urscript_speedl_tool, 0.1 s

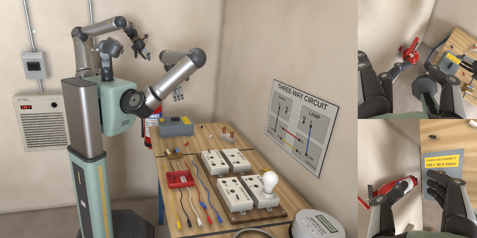R 4 477 1569, 21 90 39, 20 35 -91, 40, tips 0 -30 145, 23 28 147, 0 28 147, -23 28 147. L -215 264 1741, 42 84 36, 66 -1 -75, 27, tips 0 24 145, 23 -102 130, 0 -21 146, -23 -102 130. Base. Camera 721, 1 38 93, 100 -2 0

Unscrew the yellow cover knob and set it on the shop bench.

speedl(in_tool([-0.060, 0.050, 0.021, -0.21, -0.06, 1.87]), a=5) # right
rq_move(174) # right
set_thumb([0.000, 0.000, 0.000]) # right
set_index([0.000, 0.000, 0.000]) # right
set_middle([0.000, 0.000, 0.000]) # right
set_ring([0.000, 0.000, 0.000]) # right
speedl(in_tool([0.000, 0.000, 0.000, 0.00, 0.00, 0.00]), a=5) # left
rq_move(199) # left
set_thumb([0.000, 0.000, 0.000]) # left
set_index([0.000, 0.000, 0.000]) # left
set_middle([0.000, 0.000, 0.000]) # left
set_ring([0.000, 0.000, 0.000]) # left
set_base([0.000, 0.000, 0.00])
